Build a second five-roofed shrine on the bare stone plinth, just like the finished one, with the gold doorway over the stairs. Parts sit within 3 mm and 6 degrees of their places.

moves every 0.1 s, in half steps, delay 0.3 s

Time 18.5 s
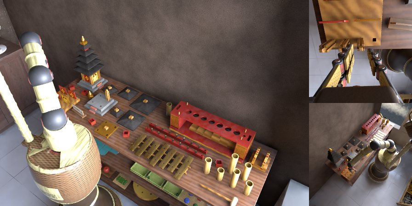C542 R298812633501600500584500446033e330669563

R502554494
R502572494500498500500
R500562500
R502548496
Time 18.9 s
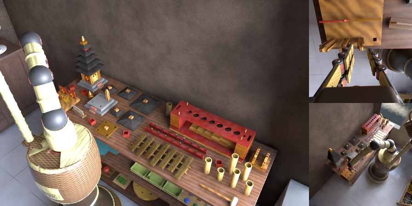C542 R298813633500600500584500446033e330670564

R502528496
R502510496
hold
hold
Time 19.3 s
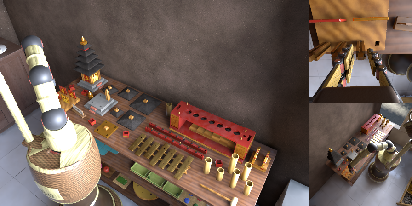C542 R298827632500600500585500447033e328678569

hold
hold
hold
R500496500
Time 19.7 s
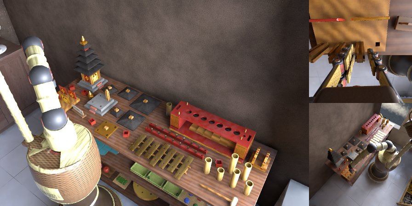C542 R299829632500600500585500447033e327679570

hold
hold
hold
R502496498500500500479
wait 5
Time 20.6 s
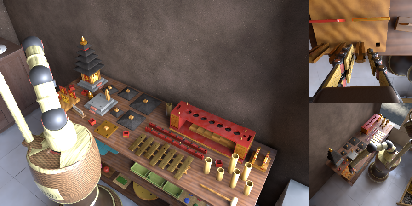C542 R299829632500600500585500447033e327679570

hold
hold
hold
hold
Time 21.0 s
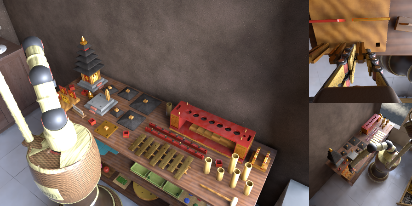C542 R299829632500600500585500447021e327679570

R500486498
R500466498
R506440496
R516418495
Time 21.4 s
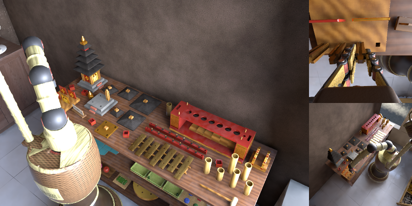C542 R299829632500600500585500447021e327679570

R538412494
R564418493
R588438493498502500500
R601456491
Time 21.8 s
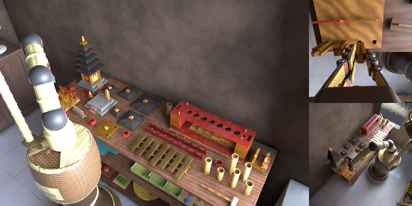C542 R301817632500600501585501447021e330672566

R607470489
R609480490500502498500
R611488490
R613494490500502498500
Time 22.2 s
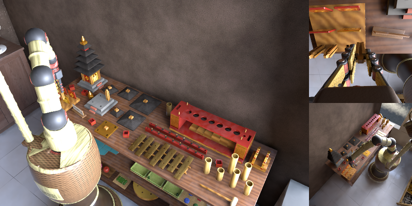C542 R322804631499600500584501446021e344661559

R613496490
R611498490500502498500
R611500490
R611504490
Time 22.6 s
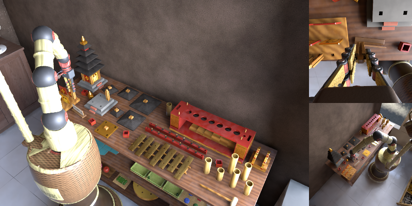C542 R342803629499600500583501445021e352658557

R611510490500502498500
R609518490
R601530491
R585542492
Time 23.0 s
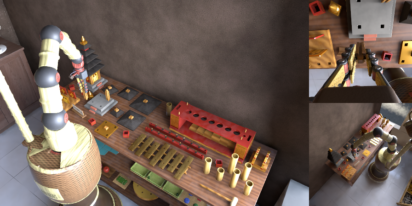C542 R365804628499600500583501444021e363657556

R558550493
R528546495
R508532496
R502514498500502498500
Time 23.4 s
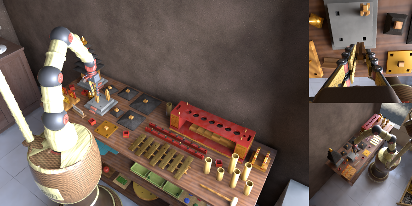C542 R384812626499600500582501443021e373661559

hold
hold
hold
R500498498
